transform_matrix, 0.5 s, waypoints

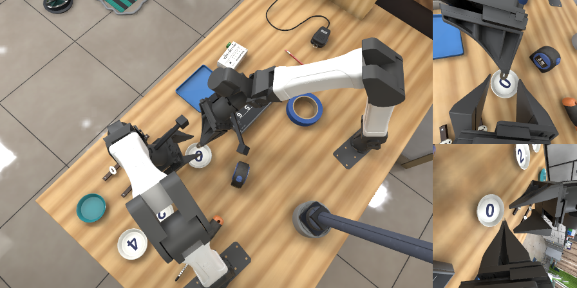R 357 105 74, 18 70 -69, 21 66 72, 1. L 365 133 81, -21 -66 -72, -96 27 3, 55. Camera 161 272 849, 21 -24 -95, -64 -77 5
right matrix: -0.961 0.208 0.183 0.357 0.276 0.657 0.702 0.105 0.025 0.725 -0.689 0.074; gripper: 0.001
left matrix: -0.175 -0.962 -0.210 0.365 -0.703 0.271 -0.658 0.133 0.690 0.033 -0.723 0.081; gripper: 0.055

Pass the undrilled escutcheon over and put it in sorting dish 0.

right matrix: -0.941 0.237 0.242 0.349 0.339 0.667 0.663 0.126 -0.004 0.706 -0.708 0.047; gripper: 0.000
left matrix: -0.092 -0.991 0.102 0.391 -0.743 0.000 -0.669 0.218 0.663 -0.137 -0.736 0.132; gripper: 0.075
